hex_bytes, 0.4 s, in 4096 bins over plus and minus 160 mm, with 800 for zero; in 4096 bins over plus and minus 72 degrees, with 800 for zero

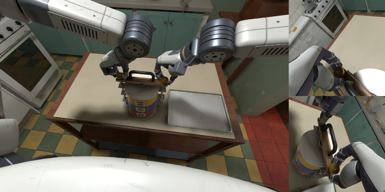R 77 360 324, 0 100 1, -71 -1 71, 25, tips 15 25 124, 24 64 126, 7 64 127, -10 40 66, -22 39 60. L -98 360 345, 0 100 0, 86 0 -51, 24, tips 13 -25 125, 24 -64 126, 6 -65 126, -10 -40 66, -22 -40 59. Base. Head 7 56. Camera 603, 0 83 56, 100 0 0

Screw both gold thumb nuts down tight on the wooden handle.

800800800800800800ECA80987F7D97F87B77E67F57C97ED8018007D480380D7CF8097FE805808805ACBEB780F7687DD7F680F7F08018087F78008007D98087FF7E1800800800800800
